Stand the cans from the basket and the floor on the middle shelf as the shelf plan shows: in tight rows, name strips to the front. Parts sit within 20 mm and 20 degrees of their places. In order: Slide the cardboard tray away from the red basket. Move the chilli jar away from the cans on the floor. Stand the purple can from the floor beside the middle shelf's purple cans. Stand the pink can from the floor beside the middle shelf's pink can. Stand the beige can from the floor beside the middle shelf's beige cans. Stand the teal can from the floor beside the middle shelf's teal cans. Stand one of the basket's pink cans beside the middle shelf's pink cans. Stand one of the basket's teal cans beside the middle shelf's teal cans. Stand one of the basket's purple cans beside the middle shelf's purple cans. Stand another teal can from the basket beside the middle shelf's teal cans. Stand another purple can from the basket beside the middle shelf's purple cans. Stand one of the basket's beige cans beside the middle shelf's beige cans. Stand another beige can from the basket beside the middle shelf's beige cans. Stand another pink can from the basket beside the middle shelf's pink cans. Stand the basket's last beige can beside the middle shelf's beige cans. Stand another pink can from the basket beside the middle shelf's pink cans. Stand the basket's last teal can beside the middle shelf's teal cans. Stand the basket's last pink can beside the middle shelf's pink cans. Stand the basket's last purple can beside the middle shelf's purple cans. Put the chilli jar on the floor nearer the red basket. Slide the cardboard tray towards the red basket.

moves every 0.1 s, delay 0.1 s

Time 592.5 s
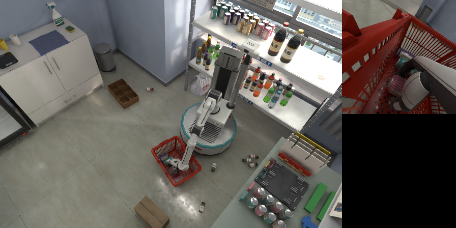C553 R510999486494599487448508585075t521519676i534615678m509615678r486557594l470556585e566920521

R501503498t500511500i500501500m500488500
Rt500501500i500499500m500501500r500500499
Rt501511498i499494499m500497498r500500497l500500498
Rt502523495i499486498m500491497r500500496l501500496
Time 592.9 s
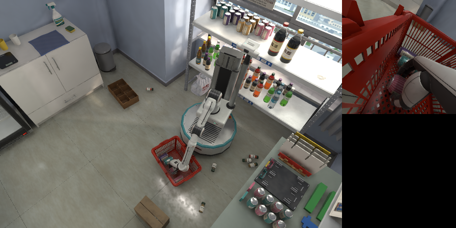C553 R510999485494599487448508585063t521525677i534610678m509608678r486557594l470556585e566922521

Rt502529493i499485497m500486496r500500496
Rt502527494r500500496l501501496
Rt501529493i498482497m499484496r500500496l501501496
Rr500500496
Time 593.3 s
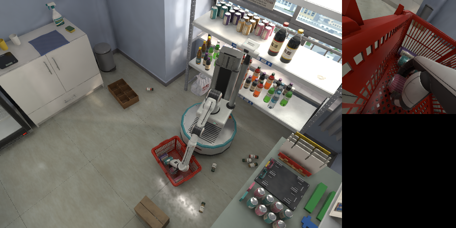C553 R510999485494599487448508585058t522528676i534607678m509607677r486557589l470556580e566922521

Ri498483497r500501496l500501497
Rr500501496l500501497
R500498499
R500497499t503530493r499501496l500501497
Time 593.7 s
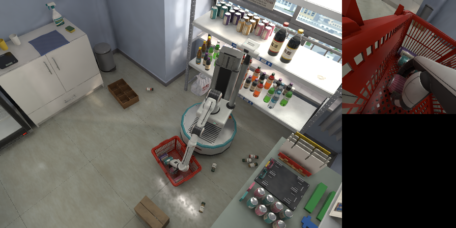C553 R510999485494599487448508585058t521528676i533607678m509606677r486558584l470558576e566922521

hold
hold
Rr500502499l500501499
hold
R500495501
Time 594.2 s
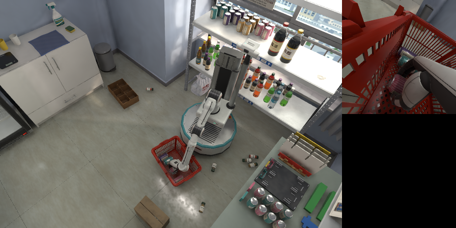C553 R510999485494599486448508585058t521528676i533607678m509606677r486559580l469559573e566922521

R499488501r499502499
R499481501
R499477501
R500470502
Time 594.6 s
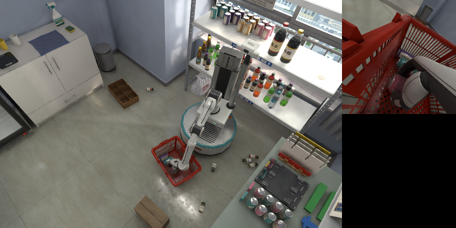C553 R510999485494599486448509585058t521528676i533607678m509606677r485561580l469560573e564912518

R500461503
R500452503
R501448504
R501447504
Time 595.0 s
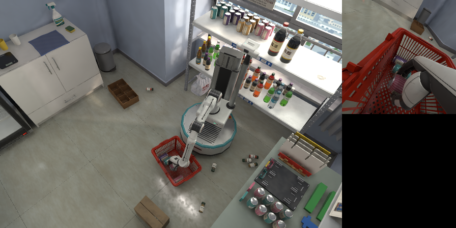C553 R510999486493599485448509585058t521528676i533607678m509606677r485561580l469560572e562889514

R501446504
R501450503
R501457502500500499500
R502461500
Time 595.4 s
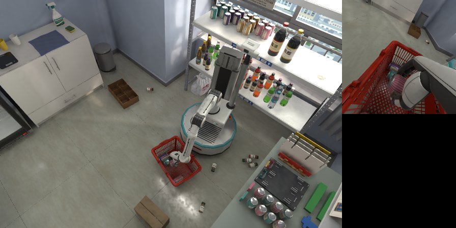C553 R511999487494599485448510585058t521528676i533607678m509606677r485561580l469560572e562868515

R503461497499499500500
R504462494498497500500
R504464492497497500500
R505464490496497500500
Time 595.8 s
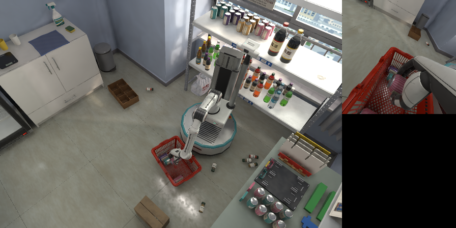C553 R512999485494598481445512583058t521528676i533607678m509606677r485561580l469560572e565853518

R506464489495496500500
R506464488495496500500
R507465488495496500500
R508465487494495500500
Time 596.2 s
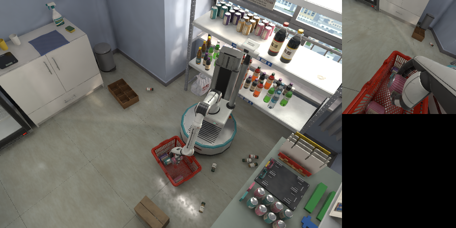C553 R515992479494596473440518578058t521528676i533607678m509606677r485561580l469560572e570839523

R509466487494495500500
R510465486493494500500
R512466486493494500500
R512467487493494500500
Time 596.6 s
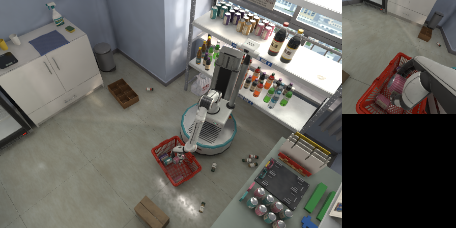C553 R520978472496593463433525570058t521528676i533607678m509606677r485561580l469560572e575827529

R512467487493494500500
R513467487493494499500
R515467487493494499500
R516467489493494500500
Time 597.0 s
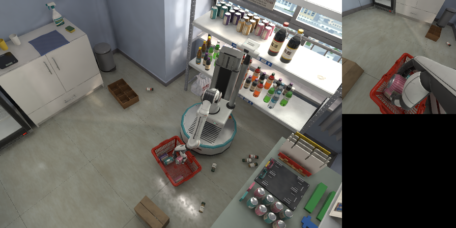C553 R526963466499588453427532561058t521528676i533607678m509607677r485561580l469560572e581817537

R517467490492493500500
R517468491492493499500
R518469491493494499500
R519468492493494500500
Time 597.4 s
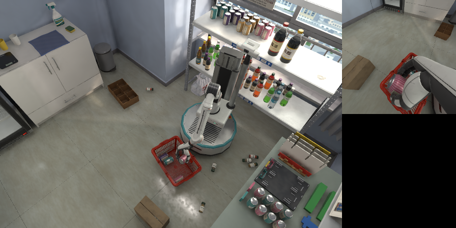C553 R534949461504582443422538549058t521528676i533607678m509607677r485561580l469560572e587808547

R519469495493493500500
R519470497493493499500t502530494
R520471498493493499500
R521471499493493499500
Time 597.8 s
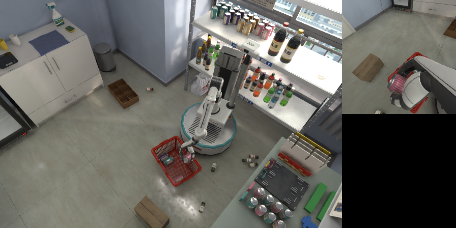C553 R543936458510575435417543537058t520528676i533607678m509607677r485561580l469560572e593802558

R521473501493494499500
R521474503493494499500
R520476505494494499500
R517480505495495499500
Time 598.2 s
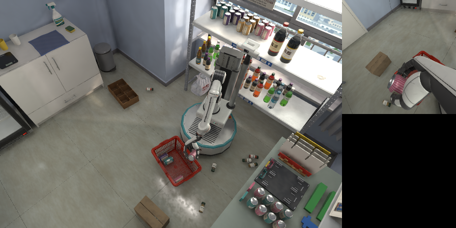C553 R553924458516568429415546525058t520528676i533607678m509607677r485561580l469560572e598797570

R513487505496496499500
R507493504498497500500
R503496502
R501499501
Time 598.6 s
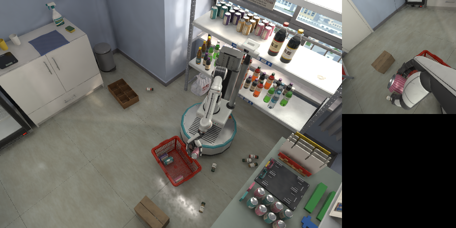C553 R557920460519566427414547520058t520528676i533607678m509607677r485561580l469560572e600796575

hold
R500500501500500499500
R500499501
hold
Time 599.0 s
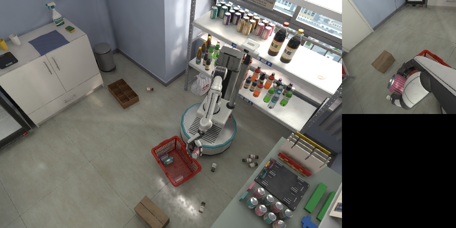C553 R557920460520566427414547519058t520528676i533607678m509607677r485561580l469560572e600796575

hold
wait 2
R500500501
hold
Rt504530493
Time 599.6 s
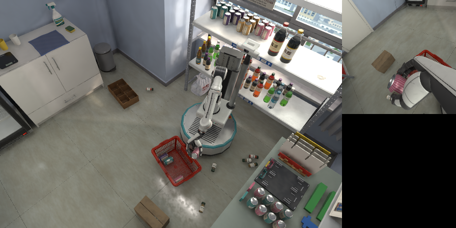C553 R557921460520566427414547519058t520528676i533607678m509607678r485561580l469560572e600796575

hold
hold
B499498503
B495492512
B490483526
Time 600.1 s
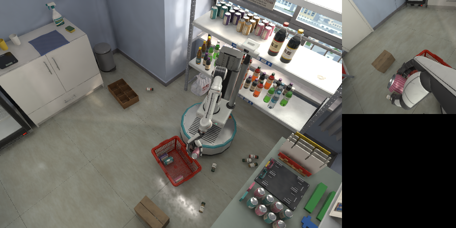C553 R558921460521566428414547518058t520528676i533607678m509607677r485561580l469560572e600796576

B485474539
B480466551
B477460561
B475455568
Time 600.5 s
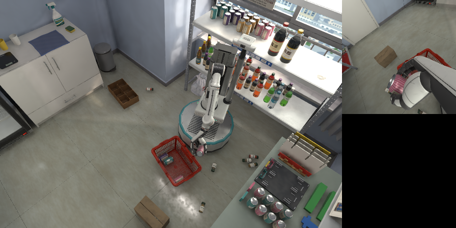C553 R572920467531566431412547505058t520528676i533607678m509607677r485561580l469560572e596796588

B474452573
B473451573
B474453571
B476456567
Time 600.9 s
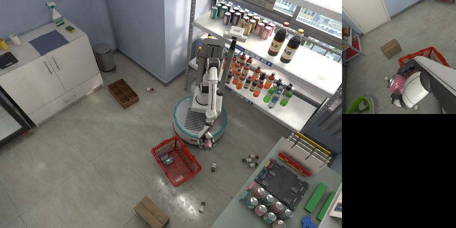C553 R590920482546566440413547486058t520528676i533607678m509607677r485561580l469560572e587796605

B478460561
B481466552
B485474540
Rt505530493m500484495 B489482528
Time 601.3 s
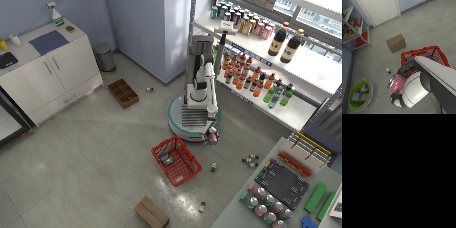C553 R600920495555565448416547472058t520528676i533607678m509607677r485561580l469560572e578796615

B495491513
B497497507
B492496512
B484491523
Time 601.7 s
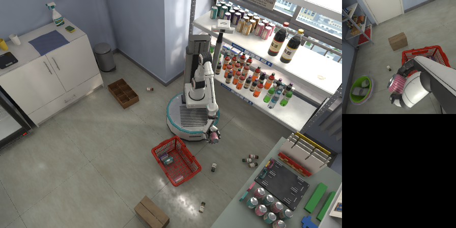C553 R604921498557566450418547468058t522528676i533607678m509606677r485561580l469560572e576796618

B478486533
B472482543
R499499501 B466478553
B461475560
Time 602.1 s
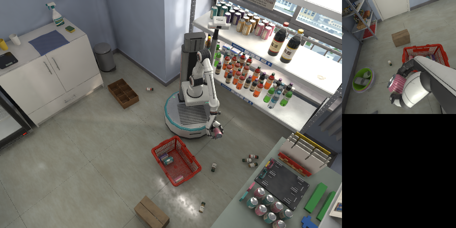C553 R614921515563566458422547458058t522528676i533607678m509606677r485561580l469560572e571796630

B457471568
B455469572
B453468575
B451467578
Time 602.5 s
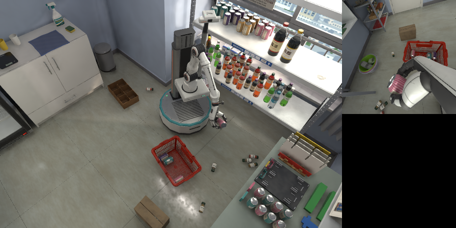C553 R627921546570566473433547442058t522528676i533607678m509606677r485561580l469560572e561796649

B451466579
B453467575
B455468573
B457471569
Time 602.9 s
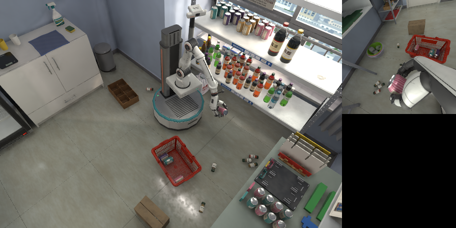C553 R633920581575566489448547429058t522528676i533607678m509606677r485561580l469560572e545796666

B461474563
B466478553
B471481546
B478486536
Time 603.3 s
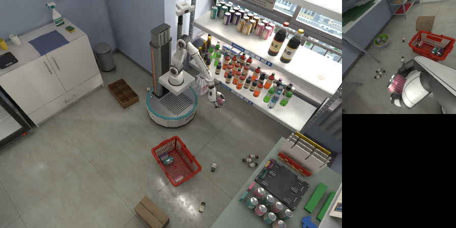C553 R632920607576566502461547421058t522528676i533607678m509606677r485561580l469560572e531796676

B484490525
B491495514
hold
hold
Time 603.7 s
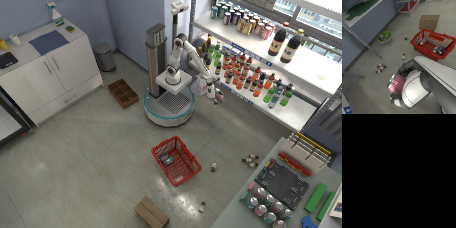C553 R632920615575565506465547419058t522528676i533607678m509606677r485561580l469560572e526796679

hold
hold
R505491500500499498500
R513482500499498496500
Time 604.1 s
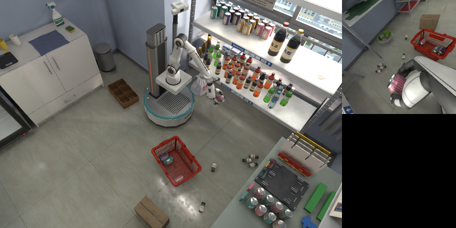C553 R633919615576565507466548419058t522528676i533607678m509606677r485561580l469560572e526796679

R520472500497497494500
R525466500497496492500t503530493i499485498
R527459501497495490500
R526457502497495490500
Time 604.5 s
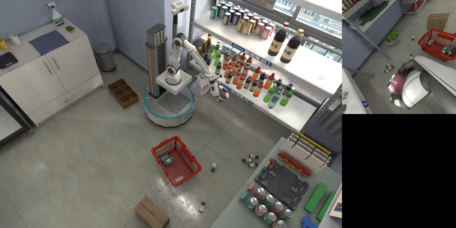C553 R644905615583556508477547415058t521528676i534607678m509606677r485561580l469560572e524795681

R525455503497495490500
R525452503496495489500
R523452505496495489500
R521451506496494490500
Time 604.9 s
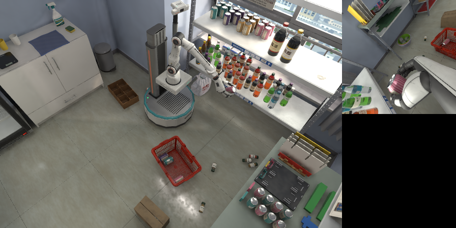C553 R656884617589543512491545411058t521528676i534607678m509607677r485561580l469560572e520795683

R519450506496494490500
R518450507497495490500
R516448509497495489500
R514448510496494490500
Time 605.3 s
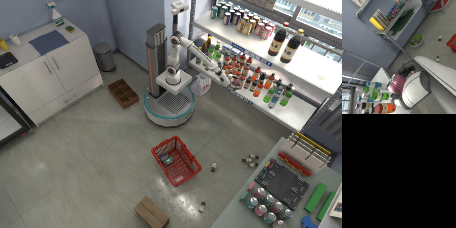C553 R664862621594530517504540408058t521528676i534607678m509606677r485561580l469560572e516794685

R512449511496494490500
R510447512496494490500
R508448512497494491500
R506448513497494491500
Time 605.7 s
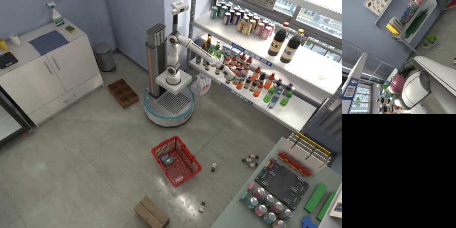C553 R669839626596517524517532407058t521528676i534607678m509606677r485561580l469560572e512794687

R504448514496494491500
R503447516496494491500
R501448517496494491500
R500449517496494491500
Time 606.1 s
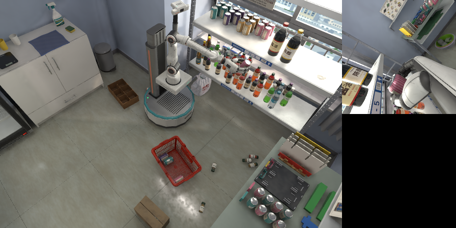C553 R671816634595507532529523407058t521528676i534607678m509606677r485561580l469560572e508794689

R498452517496494491500
R497454517496494492500
R496455518496495492500
R494458518496495492500
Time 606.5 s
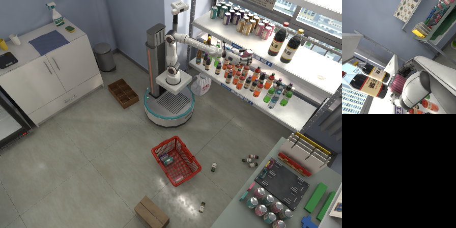C553 R671795642592498539539513409058t521528676i534606678m509606677r485561580l469560572e505794690

R494461517497496493500
R494464516497496494500
R494467515497496494500
R494472514497496494500
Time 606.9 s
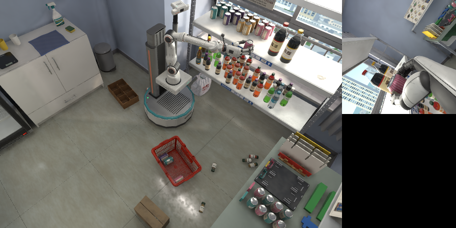C553 R668780650589492545546504411058t521528676i534606678m509606677r485561580l469560572e502795691

R496478513498497495500
R498482511498498497500
R501490509499499498500
R504495509
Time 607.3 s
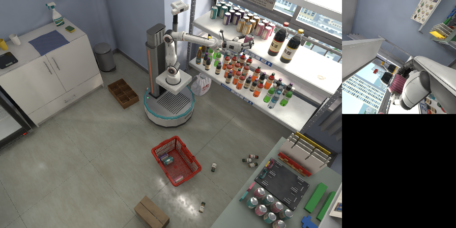C553 R668772655587489548548499412058t521528676i534606678m509606677r485561580l469560572e501795691

R509501512500499499500
R513505514
R513510513
R510511511
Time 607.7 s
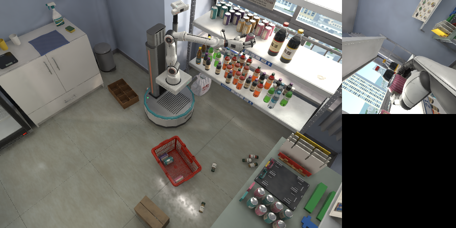C553 R673775661586488549549499413058t521528676i534606678m509606677r485561580l469560572e504794690

R508511509
R506510508
R503505505
hold
